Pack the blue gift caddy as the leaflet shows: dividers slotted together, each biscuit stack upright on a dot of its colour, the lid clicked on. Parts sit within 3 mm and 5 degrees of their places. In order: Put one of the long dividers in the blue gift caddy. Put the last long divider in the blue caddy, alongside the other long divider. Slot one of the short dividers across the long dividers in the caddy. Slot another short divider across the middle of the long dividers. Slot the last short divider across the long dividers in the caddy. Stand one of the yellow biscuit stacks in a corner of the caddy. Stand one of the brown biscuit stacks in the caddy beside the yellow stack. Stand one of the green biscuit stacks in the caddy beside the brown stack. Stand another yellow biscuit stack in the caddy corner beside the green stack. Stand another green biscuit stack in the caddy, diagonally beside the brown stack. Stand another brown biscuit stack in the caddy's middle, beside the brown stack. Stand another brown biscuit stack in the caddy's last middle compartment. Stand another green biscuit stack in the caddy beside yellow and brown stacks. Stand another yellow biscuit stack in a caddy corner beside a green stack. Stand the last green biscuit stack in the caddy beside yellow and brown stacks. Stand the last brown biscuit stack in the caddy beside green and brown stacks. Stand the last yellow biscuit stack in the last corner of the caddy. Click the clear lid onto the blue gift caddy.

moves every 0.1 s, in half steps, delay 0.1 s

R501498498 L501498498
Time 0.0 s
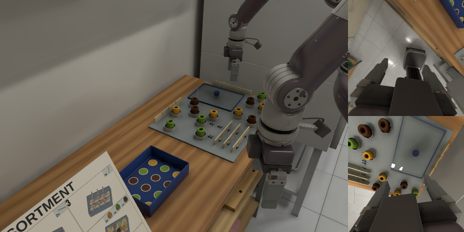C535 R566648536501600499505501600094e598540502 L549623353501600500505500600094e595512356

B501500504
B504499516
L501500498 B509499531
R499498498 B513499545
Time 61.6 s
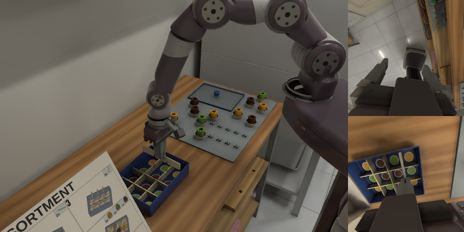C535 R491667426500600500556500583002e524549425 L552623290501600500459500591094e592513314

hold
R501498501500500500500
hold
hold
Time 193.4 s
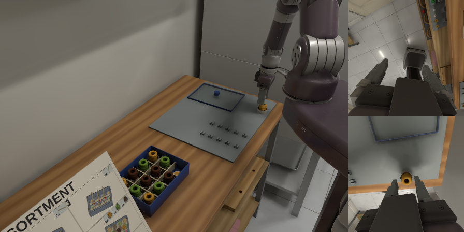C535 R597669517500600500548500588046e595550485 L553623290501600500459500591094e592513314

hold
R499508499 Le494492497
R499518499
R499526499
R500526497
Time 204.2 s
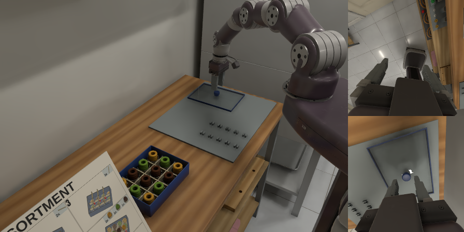C535 R553670549500600500560500580045e569573496 L553623290501600500459500591094e591512313

R501498499
hold
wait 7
R501510499
R503524497
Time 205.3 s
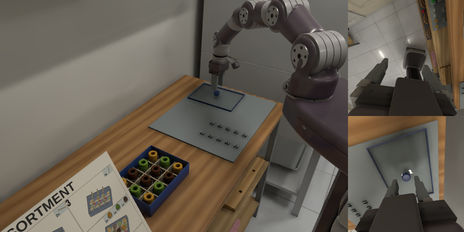C535 R553671549500600500560500580045e569573496 L553623290501600500459500591094e591512313

R503534497
R501536499
R501528499
R501518499
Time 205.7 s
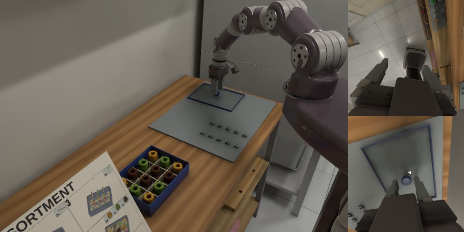C535 R553678549500600500560500580045e569580496 L553623290501600500459500591094e591512313

hold
hold
hold
R501498499500500500473
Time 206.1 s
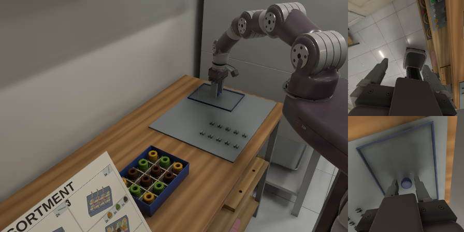C535 R553680549500600500560500580045e569581496 L553623290501600500459500591094e591512313

hold
hold
hold
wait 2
R501480499
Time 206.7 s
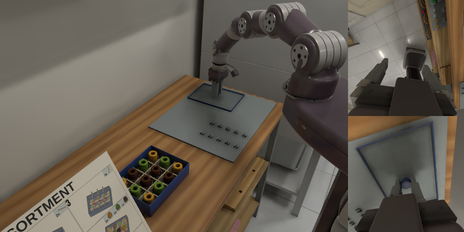C535 R553680549500600500560500580027e569581496 L553623290501600500459500591094e591512313

R501458499
R501438501
R499430496
R487438471500492500500
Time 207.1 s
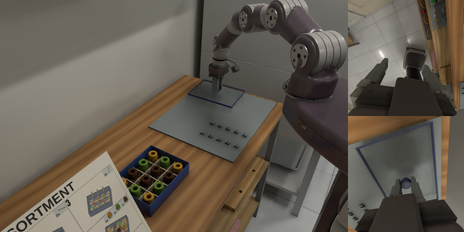C535 R553671550500600501560500580027e569571495 L553623290501600500459500591094e591512313

R474452442499482499500
R460472419499474499500
R453484405497470500500
R450494396497468500500e468462451 Le499500501
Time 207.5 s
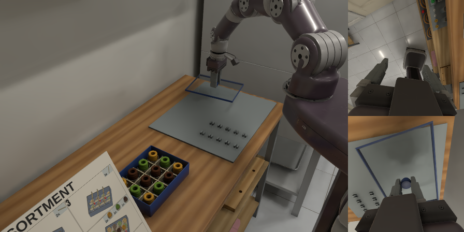C535 R546663537500600501549499587027e564557488 L553623290501600500459500591094e591512313

R450496396499468501500
R450498396499468501500
R449498395497468500500
R449498395499468499500
